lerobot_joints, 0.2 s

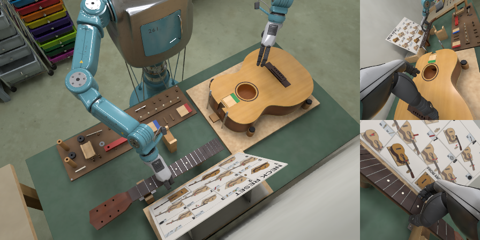R joints 85 39 -85 63 65 -51 31, 677 -309 111, 0 0 -100, 100 1 0, 44, tips 15 17 125, 24 76 125, 6 76 125. L joints 80 76 -63 113 96 -64 -9, 461 303 229, 0 0 -100, -71 71 0, 96, tips 15 12 123, 21 -106 124, 4 -106 125. Torso joints 319. Base. Camera 919 -389 1089, -38 24 -89, 52 85 0
{"right_j1.pos": 84.7, "right_j2.pos": 39.5, "right_j3.pos": -84.6, "right_j4.pos": 63.4, "right_j5.pos": 64.6, "right_j6.pos": -50.6, "right_j7.pos": 30.9, "right_grip.pos": 45, "right_thumb_x.pos": 15.0, "right_thumb_y.pos": 17.2, "right_thumb_z.pos": 124.5, "right_index_x.pos": 23.8, "right_index_y.pos": 76.0, "right_index_z.pos": 125.4, "right_middle_x.pos": 5.8, "right_middle_y.pos": 75.7, "right_middle_z.pos": 125.3, "left_j1.pos": 79.6, "left_j2.pos": 75.6, "left_j3.pos": -63.3, "left_j4.pos": 113.2, "left_j5.pos": 95.5, "left_j6.pos": -64.5, "left_j7.pos": -9.2, "left_grip.pos": 100, "left_thumb_x.pos": 15.2, "left_thumb_y.pos": 12.0, "left_thumb_z.pos": 123.1, "left_index_x.pos": 21.2, "left_index_y.pos": -105.7, "left_index_z.pos": 124.2, "left_middle_x.pos": 4.1, "left_middle_y.pos": -106.2, "left_middle_z.pos": 125.3, "t1.pos": 319.0, "forward.pos": 0.0, "left.pos": 0.0, "turn_left.pos": 0.0}

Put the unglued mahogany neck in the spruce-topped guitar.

{"right_j1.pos": 87.3, "right_j2.pos": 40.1, "right_j3.pos": -85.8, "right_j4.pos": 64.5, "right_j5.pos": 66.3, "right_j6.pos": -52.1, "right_j7.pos": 30.9, "right_grip.pos": 30, "right_thumb_x.pos": 17.0, "right_thumb_y.pos": 45.1, "right_thumb_z.pos": 117.5, "right_index_x.pos": 22.0, "right_index_y.pos": 60.7, "right_index_z.pos": 122.4, "right_middle_x.pos": 5.4, "right_middle_y.pos": 61.5, "right_middle_z.pos": 121.3, "left_j1.pos": 79.5, "left_j2.pos": 75.7, "left_j3.pos": -63.4, "left_j4.pos": 113.2, "left_j5.pos": 95.5, "left_j6.pos": -64.3, "left_j7.pos": -9.2, "left_grip.pos": 100, "left_thumb_x.pos": 15.2, "left_thumb_y.pos": 12.0, "left_thumb_z.pos": 123.1, "left_index_x.pos": 21.2, "left_index_y.pos": -105.7, "left_index_z.pos": 124.2, "left_middle_x.pos": 4.1, "left_middle_y.pos": -106.2, "left_middle_z.pos": 125.3, "t1.pos": 319.8, "forward.pos": 0.1, "left.pos": 0.0, "turn_left.pos": 0.0}
